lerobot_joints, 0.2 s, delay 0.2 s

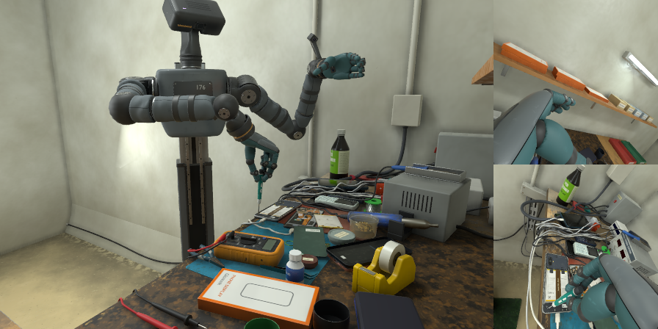R joints 80 3 -86 76 107 -61 -40, 357 161 120, -6 2 -100, -30 95 4, 2, tips 15 37 124, 25 55 126, 6 53 125, -10 42 59, -22 41 53. L joints -27 48 86 132 88 -64 70, 322 388 411, 79 -56 -24, -61 -76 -23, 96, tips 15 12 123, 21 -106 124, 4 -106 125, -13 -107 122, -28 -104 102. Torso joints 689. Camera 1174 -46 342, -96 20 -22, 20 98 -1
{"right_j1.pos": 80.2, "right_j2.pos": 2.6, "right_j3.pos": -85.8, "right_j4.pos": 75.6, "right_j5.pos": 106.6, "right_j6.pos": -61.5, "right_j7.pos": -40.3, "right_grip.pos": 2, "right_thumb_x.pos": 14.5, "right_thumb_y.pos": 37.1, "right_thumb_z.pos": 123.9, "right_index_x.pos": 24.8, "right_index_y.pos": 54.8, "right_index_z.pos": 126.0, "right_middle_x.pos": 6.1, "right_middle_y.pos": 53.0, "right_middle_z.pos": 124.8, "right_ring_x.pos": -10.1, "right_ring_y.pos": 41.6, "right_ring_z.pos": 58.7, "right_little_x.pos": -21.7, "right_little_y.pos": 40.6, "right_little_z.pos": 53.4, "left_j1.pos": -27.1, "left_j2.pos": 47.6, "left_j3.pos": 86.4, "left_j4.pos": 131.6, "left_j5.pos": 87.6, "left_j6.pos": -63.9, "left_j7.pos": 70.0, "left_grip.pos": 100, "left_thumb_x.pos": 15.0, "left_thumb_y.pos": 12.0, "left_thumb_z.pos": 123.1, "left_index_x.pos": 21.1, "left_index_y.pos": -105.6, "left_index_z.pos": 124.2, "left_middle_x.pos": 4.0, "left_middle_y.pos": -106.2, "left_middle_z.pos": 125.3, "left_ring_x.pos": -12.6, "left_ring_y.pos": -106.9, "left_ring_z.pos": 121.5, "left_little_x.pos": -28.1, "left_little_y.pos": -104.4, "left_little_z.pos": 102.2, "t1.pos": 688.5}

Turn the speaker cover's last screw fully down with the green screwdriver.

{"right_j1.pos": 80.7, "right_j2.pos": 2.7, "right_j3.pos": -85.5, "right_j4.pos": 76.0, "right_j5.pos": 106.7, "right_j6.pos": -61.9, "right_j7.pos": -39.9, "right_grip.pos": 0, "right_thumb_x.pos": 14.6, "right_thumb_y.pos": 44.5, "right_thumb_z.pos": 122.0, "right_index_x.pos": 23.3, "right_index_y.pos": 50.3, "right_index_z.pos": 124.1, "right_middle_x.pos": 6.1, "right_middle_y.pos": 50.2, "right_middle_z.pos": 123.8, "right_ring_x.pos": -10.1, "right_ring_y.pos": 42.6, "right_ring_z.pos": 57.6, "right_little_x.pos": -21.5, "right_little_y.pos": 40.6, "right_little_z.pos": 52.2, "left_j1.pos": -27.1, "left_j2.pos": 47.7, "left_j3.pos": 86.4, "left_j4.pos": 131.6, "left_j5.pos": 87.6, "left_j6.pos": -64.0, "left_j7.pos": 70.0, "left_grip.pos": 100, "left_thumb_x.pos": 15.0, "left_thumb_y.pos": 12.0, "left_thumb_z.pos": 123.1, "left_index_x.pos": 21.1, "left_index_y.pos": -105.6, "left_index_z.pos": 124.2, "left_middle_x.pos": 4.0, "left_middle_y.pos": -106.2, "left_middle_z.pos": 125.3, "left_ring_x.pos": -12.6, "left_ring_y.pos": -106.9, "left_ring_z.pos": 121.5, "left_little_x.pos": -28.2, "left_little_y.pos": -104.4, "left_little_z.pos": 102.2, "t1.pos": 688.4}
